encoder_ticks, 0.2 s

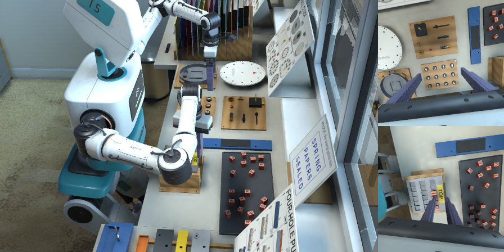R joints 93 27 -81 118 -83 97 16, 347 -67 879, 1 0 -100, 97 -25 0, 28. L joints 140 65 -125 115 113 -93 44, 380 320 946, 0 0 -100, 0 -100 0, 128. Torso joints 253. Base. Camera 518 -1254 1958, -12 77 -62, 99 12 -5
3109,2358,1121,3391,1104,3154,2231,28,3645,2786,626,3354,3329,992,2551,128,253,0,0,2048

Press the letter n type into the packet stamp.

3124,2432,1098,3333,1106,3149,2349,28,3647,2786,627,3353,3330,990,2550,128,251,0,0,2048
